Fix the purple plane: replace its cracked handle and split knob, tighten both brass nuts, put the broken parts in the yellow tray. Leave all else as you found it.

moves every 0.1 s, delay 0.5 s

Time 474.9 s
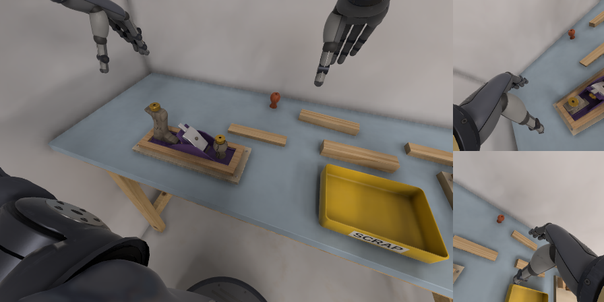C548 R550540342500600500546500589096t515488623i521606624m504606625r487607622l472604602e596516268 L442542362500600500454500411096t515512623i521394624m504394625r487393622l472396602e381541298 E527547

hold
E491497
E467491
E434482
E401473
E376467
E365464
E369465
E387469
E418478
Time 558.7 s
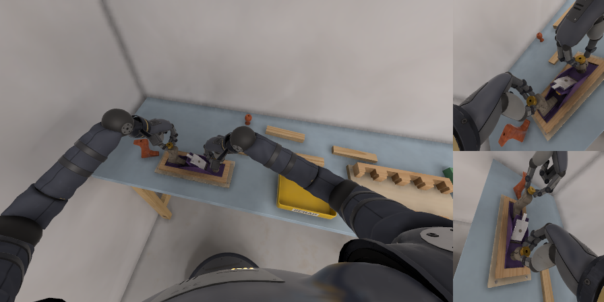C555 R490648343501600500416500555017t516529624i524562626m505561626r490540561l479540555e579614293 L447635353500600500457500410017t514471624i524439626m506439625r490460561l480461555e392600267 E491555

R501500499500449500500t499509498i499494498m501495498r500501499 L501500500499449500500t503490498i499507498m500504498l500500499
R501499500499466500500t500503499i500498499m500498499l501500500 L502499499499466501500t501496499i500502499m500501499l501500500
R501499500499489500500t501500500i500501500m499500500r500499501l500499501 L502499499499489501500t500501500i500499500m500499500r500500501l500500501
R501500499500519500500t501498500i500503500m499502500 L501500500500519501500t500502500i500497500m500498500e481496494
R501500499501543500500t501497500i500503500m500503500 L501500500500543500500t501503500i500496500m500497500
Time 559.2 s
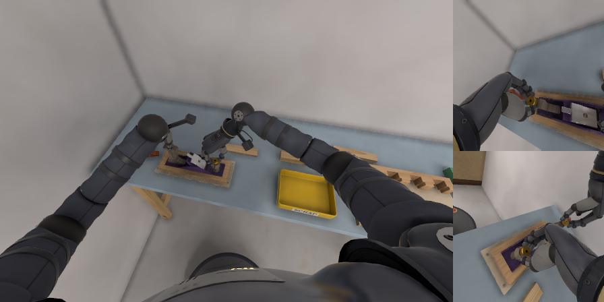C555 R490648343501600500408501462017t516529624i524562626m505561626r490540558l479540552e575602307 L447635353500600501551500414017t514471624i524439626m506439625r491459558l479460553e408611271 E491555

R501500499501553500500t501496500i500504500m500504500 L501500498499553500500t500504500i500495500m500496500
R500499500500555500500t500496500i499507500m500507499r500500502l500500503 L500500499499555500500t501505500i500493500m500493500r500500502l500500502
R498499500500555501500i499505500m501507499r499501505e522521472 L500500500500555500500t501502500i499495500r500500504l500500503
R498499500501553501500m501505499e507529468 L500500500500554499500l500500503
R499500500501552500500m501501500r500500504l500500502 L500499500500552499500r499500504l500500503
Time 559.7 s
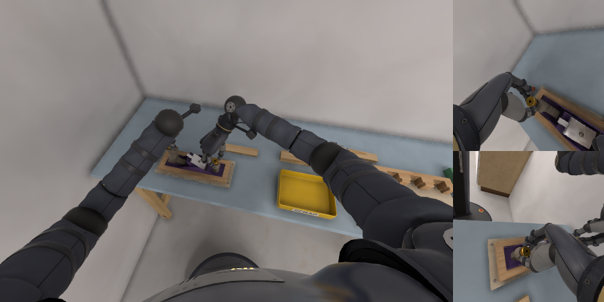C555 R490648343501600500416500445021t515528624i525564626m505564626r491540558l478540553e567599311 L447635353500600501566501425022t514474625i524437626m506437625r491459558l479460553e418612275 E491555

R500499500500551500500t499500500m500498500r500500502 L499499500500551499500e478474504
R500499500501550500500r500500502l501500502 L499499500500551499500l500500502
R499500500501550500500m500499500r500500502 L499499501500550499500r500500502
R499500501501551500500t500505500i500494500m500495500l501500503 L500500501500551499500t500494500i500506500m500505500r500501502l501501502
R499500500500553499500 L500500501500553499500
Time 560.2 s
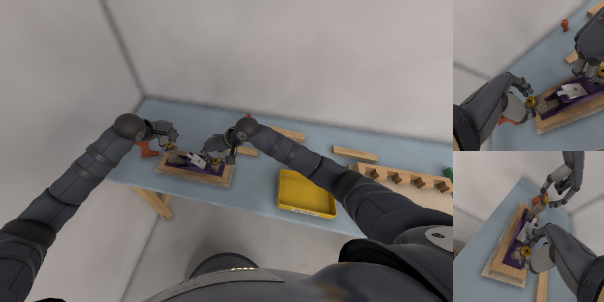C555 R490648343501600499409501540033t516523624i524571626m506572625r490541563l478540556e581610297 L448635353499600499473499404033t515477624i524430626m506429625r491459562l478460556e396605267 E491555

R500500499500543499500i500494500m500495500 L501499501500543499500i500506500m500505500
R500499499501522499500t500504500i500493500m500495500 L501498500500522499500t500495500i500506500m500505500
Rt500499500i500494500m500495500 Lt501500500i500506500m500505500
Rm500495500 Li500501500m500505500
Ri500499499m500495500 L500500500t500498499i500503499m500501500
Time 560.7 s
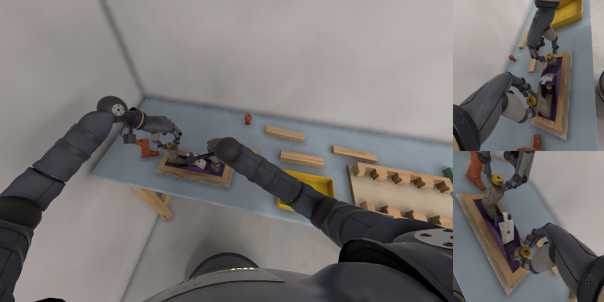C555 R490648343499600500479500598028t515525624i524568626m506568625r490540566l479539559e568622285 L447635353499600500406499466027t515475624i524433626m506432625r490460566l479461559e392594274 E491555

R499501499499487500500t500505499i499495498m500499499 L499501500500487500500t501491498i499504499m500501499r500500499l500500499
R499501499499466500500t501510498i499493498m500497498r500500498l500500498 L499500500500466500500t501486497i499507498m500503498r500500497l500500497
R500500499500452500500t501514496i498491497m500496497r500500497 L500500499500452500500t501489497i499506498l501500497
R500499499500448500500t501512497i498492498l501500497 L501500499500448500500i499507498m500504498r500500497e494524469
R500499499500447500500t500512497i498490497m500494498r500500497 L501500500500448500500t502488497i498508498m499506498r500500497l501499497e506531474
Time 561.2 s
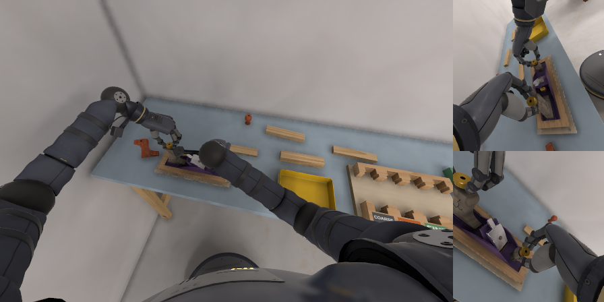C555 R490648343500600501509500600021t515526624i524562627m506562626r490540566l479539560e556625281 L448635353500600500400500495020t515474625i524438626m506438626r490460566l479461560e397591281 E491555

R500499499499447501500r500500497l501500498 L501500500500448500500t503487497
R501499499499447501500l500500498 L500499500500447500500t504486497r500500497
R501500499499447501500r500500497l500500498 L500500500500446500500m500505498r500499497l500500498
R501500500499446501500 L500500500500446501500i499508497l500500498
R501500500499445501500r500501497l500501498 L501500500500445501500
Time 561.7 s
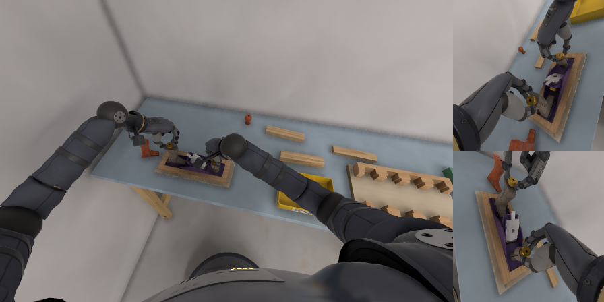C555 R490648343501600500441501581018t516529624i524562626m506562625r490540563l479539557e571621287 L448635353500600500428500430018t513471624i524438626m507437625r490460563l479461557e392598270 E491555

R501500500500445500500 L501500500500445501500r500499498l500499498
R501499500500445500500 L501500500499445501500
R501499500499453500500t502512497r499501498l500501498 L501499500499453501500e541501523
R501498500499474500500 L501498500499474501500r500499499l500499499
R500497500 L501497500
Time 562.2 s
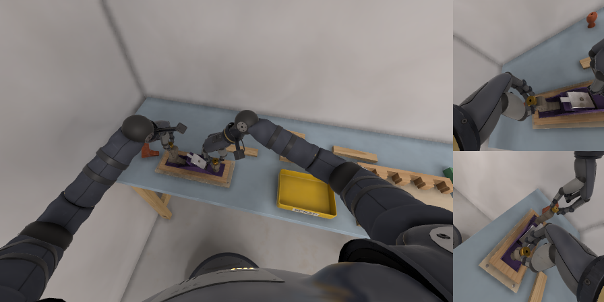C555 R490648343501600500400501496017t515529624i524561626m506562625r490540559l479540554e580606302 L448635353501600500518500402017t514471624i524438626m506438625r490459559l479460553e402610267 E491555

R501496500r500502499 L501496499
R501496500t502511498i498492498m499495498 Lt504488497i498507498m500504498r499499499
R500498500500500500500t501509498i499493498m499496498 L501499500t503490497i498506498m500503498
Lm500503499
Rm500497499 L500500500500500500500i499507498
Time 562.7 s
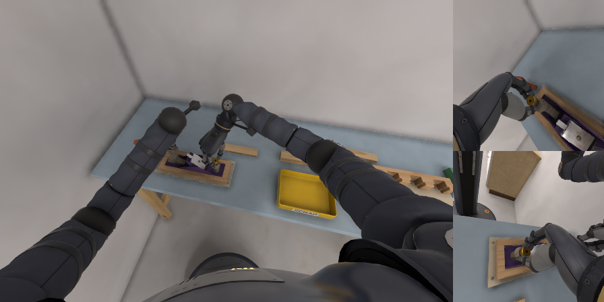C555 R490647343500600500429500430017t515529624i524561626m507562625r490541556l478541552e565598312 L448634353500600500580500439017t514471625i524439626m506438625r490458557l478459551e422614275 E491555

hold
R500500499
hold
Lt501491498
R500500499
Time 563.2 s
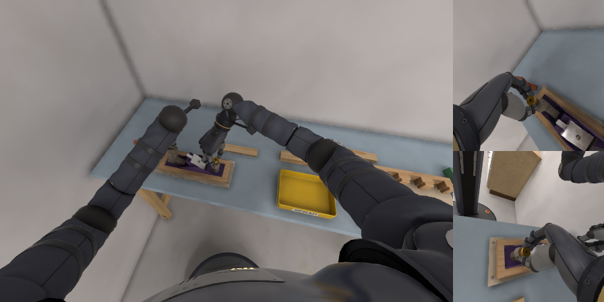C555 R490646343500600500429500430018t515528625i525561626m506561625r490543556l478541551e564597313 L448633353500600500580500439018t516471624i524438626m506438625r490457556l478458551e422613276 E491555

hold
Rt502511498i498493498
Rt502511497
L500499500
R500495500 L500495500
R500489500i498492497m500496498 L500489499
R500486500 L500486499
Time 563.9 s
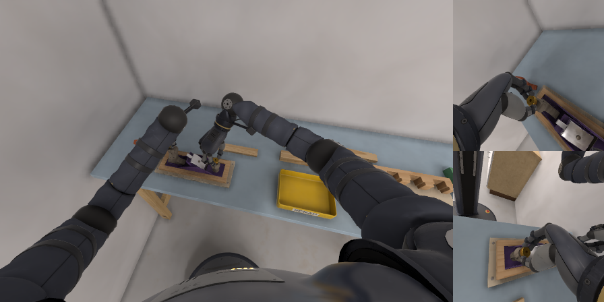C555 R490646343500600500429500430018t515528625i525561626m506561625r490543556l478541551e565597313 L448633353500600500580500439018t515471624i524438626m506438625r489457556l478458551e422613276 E491555

R500487500 L500487500
R500491500 L500491500
hold
hold
hold
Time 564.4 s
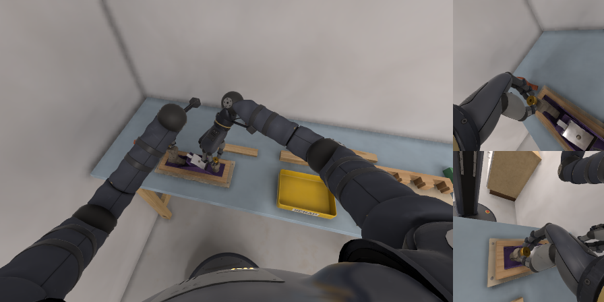C555 R490644343500600500429500430018t515528624i524561626m506561625r490543556l478541551e565597313 L448631353500600500580500439018t515471624i524438626m506438625r489457556l478458551e423613277 E491555

Lt500490498
hold
hold
Rt501512497m500498499
R501500500 L499500499
R515506502500506500500 L487505496500504500500
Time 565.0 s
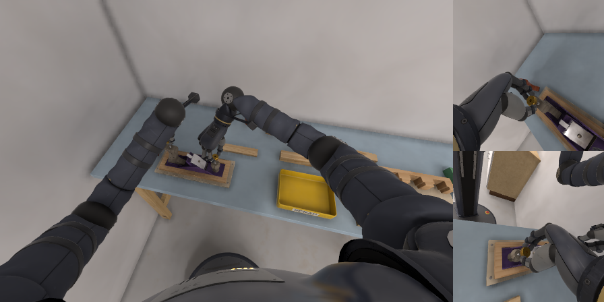C555 R490641343500600500429500430018t515528624i524561626m506561625r490543556l478541551e565596314 L448628353500600500580500439018t515471624i524438626m506438625r489457556l478458551e423612279 E491555

R532513504500513500500m500497499 L470512491500509500500e468504478
R546519506500519499500t502512497m500496499 L458518487500514500500e455504466
R553522506500521499500t502513497 L451520484500516499500e451501457
R555523507500522500500 L448522483501517499500e451497453
R555523508500523500500i499491497 L448523484501517500500t502488497i498508498e454492452
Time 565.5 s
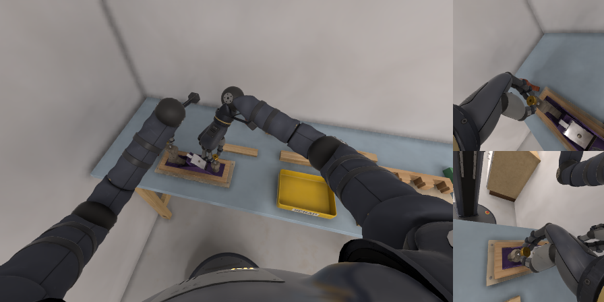C555 R490641343500600500429500430018t515528624i524561626m506561625r490543556l478541551e565596314 L448628353500600500580500439018t514471625i524438626m506438625r489457556l478458551e422612278 E491555

R550524507500521499500 L455530486500517500500t502487496i498509497m500504498e462490456
R543525506500518499500 L463538489500516499500t502486496m500505498e472490461
R529525504500512499500 L477543493500515499500e484494472
R515523502500506500500 L490543497501513500500
R505517501 L498538500501509500500
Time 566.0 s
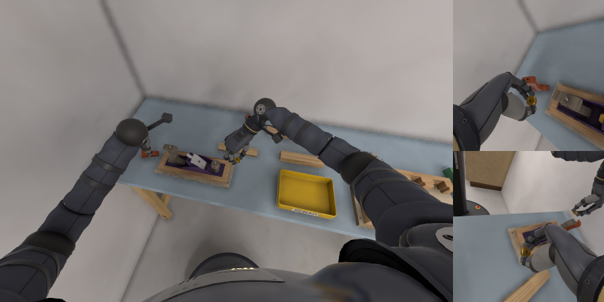C555 R514651346501600499410501457018t514529624i524561626m506561625r490543556l478541551e588600304 L425637346501600500562500422018t514471625i524438626m506438625r489457556l478458551e400612260 E491555

R502510501 L500529500
R500503500501500499500 L501517500500501500500
L501508500t502490498i499507498m500503499
L500502500t502491498
R500500500
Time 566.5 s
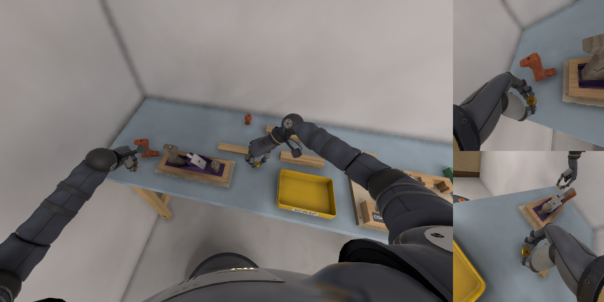C555 R533664349501600499401501484017t514529624i525561626m506562625r490543556l478541551e600602294 L409657341501600500537500407017t514471624i524438626m506438625r489457556l478458551e388609243 E491555

L500500500
hold
Rt502511497i498492498 Lt502491498i499506498m500502499
Rt501505499i499497499m500498499 Lt501496499i499502499m500501499
Rt500499500i500501500m500501500 Lt500501500i500499500m500499500
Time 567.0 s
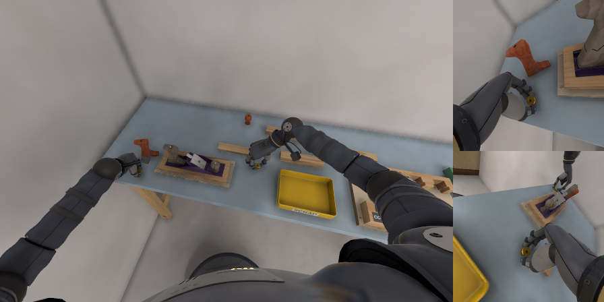C555 R534666349502600499401502484017t514529624i525561626m506562625r490543556l478541551e599603293 L409666341501600500533500406018t514471625i524438626m506438625r489457556l478458551e390611242 E491555

Rt500498500i500502500m500502500 Lt500502500i500498500m500498500
Rt500497500i500503500m500503500 Lt500503500i500497500m500497500
Rm500503500
Lt500501500i500497500r500500501l500500501
Rt500502500i500503500m500502500r500498504l500499502 Lt500499500r500500503l500502504
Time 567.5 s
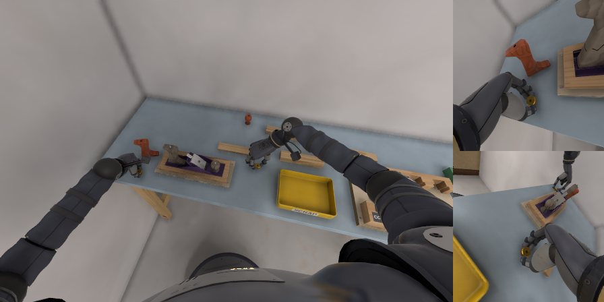C555 R534666349502600499401502484018t515528624i524561626m506562625r490543556l478541551e599603293 L409666341501600500533500406019t514471625i524438626m506438625r489457556l478458551e390611242 E491555

Rt500501500i499504500m500503500r500499503l501498505 Lt501501500i500497500m500497501r500501504l500501503
Rt501499500i499505500m500504500r500498507l500499504 Lt501502500i500497500m500496501r500502507l501501504
Rr500500504 Lr500501504
Rr500500504l500500502 Lt500501500r500499503l501502504
R500499500t500498500m500501500r500500502 L500499500t500501500m500499500r500500502
R498487499500504500500t500490500i500509500m500509500r500500502 L500485500500502500500t500507500i500493500m500493500l501501503
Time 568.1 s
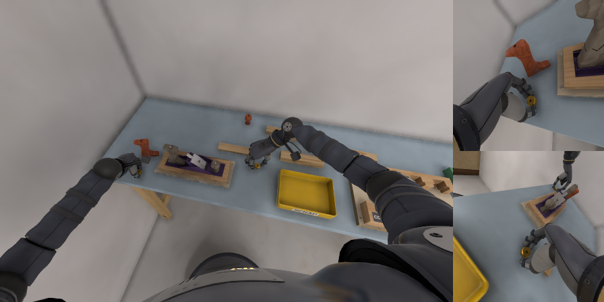C555 R533666349502600499401502484025t514525624i525565626m506566625r490543557l478541552e599603293 L409666341501600500533500406025t514474625i524433626m506435625r490458557l478459552e390611242 E491555

R493471499500509501500r500500502l500500502 L500467500500506500500
R482465497500518501500r500500502 L506453502500510500500r500500501
R469468495500526500500r500499501 L514449503500514500500r500500501l500500501
R459475494500530500500r500499501l501500501 L527455508500517500500
R454481494500531501500 L540465513500518500500r500501501
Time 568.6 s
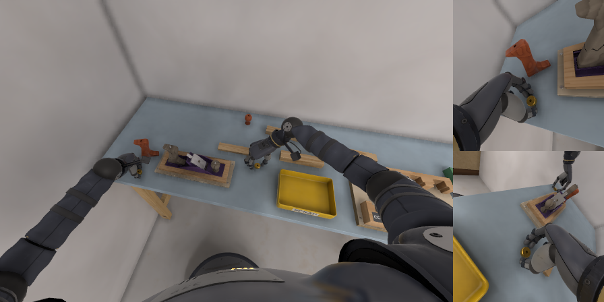C555 R533666349502600499401502484030t515524624i524570626m506570625r490541563l478540557e599603293 L409666341501600500533500406030t515476625i524431626m506431626r490458563l478461558e390611242 E491555

R452484494500531501500 L548473516499517500500
R453485493500531500500l500499501 L551476516500517500500e515498535
R455486494501530500500 L549479515500516500500
R459487495501528501500 L543482513500514500500
R467493495501521501500 L533490510500511500500
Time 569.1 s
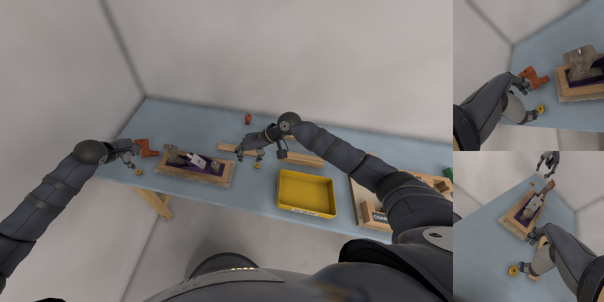C555 R521651347502600499402502520049t515515624i524578626m506578625r490540566l478540559e602601292 L415644343501600501513500401044t515483625i524424626m506424626r490459565l479461560e384604246 E491555

R476500496501513500500 L525498507500507500500
R487503498500507500500 L514502504500503500500
L505501502
hold
R500500500
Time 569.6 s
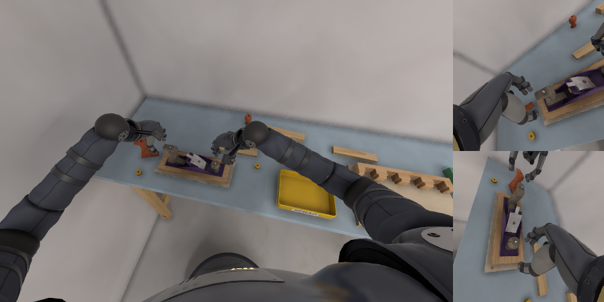C555 R497643344500600499427501569049t515514624i524578626m506578625r490540566l478539560e585611293 L441631351500600500483500401044t515483625i524424626m506424626r490460566l479461560e392603263 E491555

hold
L500500500
hold
hold
hold
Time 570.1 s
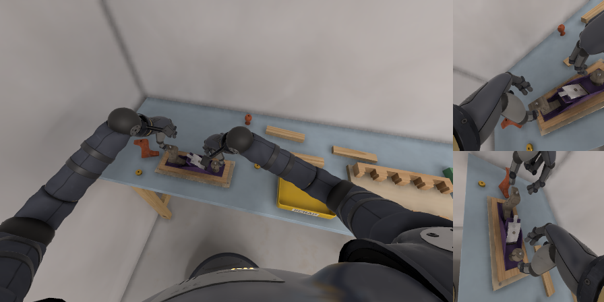C555 R490643343500600500437500577049t515514624i524578626m506578625r490540566l478539560e577615293 L448631353500600500477500403044t515483625i524424626m506424626r490460566l479461560e395604268 E491555

hold
R501500501
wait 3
R500514500 L500514499
R500527500500500499500t500505500i500495500m500495500 L500527499t500495500i499506500m500505500
R500527499i500494500 L500527499t500494500m500506500
R500519499t500505500i500494500m500495500 L500519500i500507500m500506500
